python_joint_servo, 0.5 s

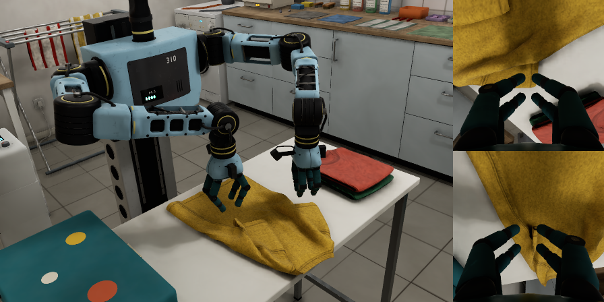R joints 95 26 -102 97 92 -79 -4, 458 -61 87, 0 -1 -100, 26 97 -1, 25, tips 19 -21 131, 19 20 131, -19 21 131, -19 -21 131. L joints 93 28 -105 78 95 -77 14, 544 137 67, 0 0 -100, -82 57 0, 9, tips 19 12 131, 19 -13 131, -19 -12 131, -19 13 131. Torso joints 662. Base. Camera 1143 -603 688, -69 55 -47, 65 76 -6
right.servo_j([1.650, 0.458, -1.787, 1.700, 1.614, -1.386, -0.078])
right.gripper.move(0.025)
right.move_thumb(0.019, -0.021, 0.131)
right.move_index(0.019, 0.020, 0.131)
right.move_middle(-0.019, 0.021, 0.131)
right.move_ring(-0.019, -0.021, 0.131)
left.servo_j([1.618, 0.496, -1.833, 1.365, 1.659, -1.342, 0.242])
left.gripper.move(0.009)
left.move_thumb(0.019, 0.012, 0.131)
left.move_index(0.019, -0.013, 0.131)
left.move_middle(-0.019, -0.012, 0.131)
left.move_ring(-0.019, 0.013, 0.131)
torso.move(0.662)
base.move(0.000, 0.000, 0.000)

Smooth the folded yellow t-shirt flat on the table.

right.servo_j([1.652, 0.425, -1.797, 1.660, 1.625, -1.367, -0.306])
right.gripper.move(0.030)
right.move_thumb(0.019, -0.023, 0.131)
right.move_index(0.019, 0.023, 0.131)
right.move_middle(-0.019, 0.023, 0.131)
right.move_ring(-0.019, -0.023, 0.131)
left.servo_j([1.625, 0.498, -1.832, 1.369, 1.664, -1.347, 0.243])
left.move_thumb(0.019, 0.013, 0.131)
left.move_middle(-0.019, -0.013, 0.131)
left.move_ring(-0.019, 0.012, 0.131)
torso.move(0.658)
